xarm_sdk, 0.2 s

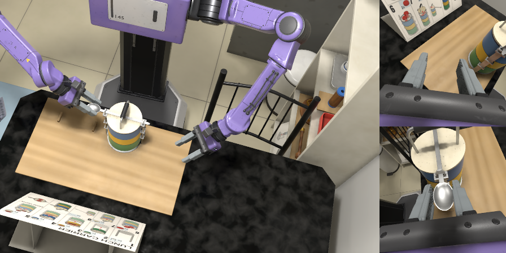R 408 -81 939, 5 76 -65, 100 -7 0, 35. L 507 249 958, 43 -70 -58, -85 -53 0, 53. Base. Camera 1149 201 2426, -45 3 -89, -18 98 12
right.set_servo_cartesian([407.9, -81.0, 938.6, -179.9, -49.7, 85.9])
right.set_gripper_position(315)
left.set_servo_cartesian([507.1, 248.9, 957.9, 179.9, -54.9, -58.2])
left.set_gripper_position(479)
base.move(0.0, 0.0, 0.0)

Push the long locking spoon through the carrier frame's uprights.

right.set_servo_cartesian([408.7, -76.1, 938.6, -180.0, -49.8, 86.0])
right.set_gripper_position(224)
left.set_servo_cartesian([507.1, 249.0, 957.9, 179.9, -54.9, -58.2])
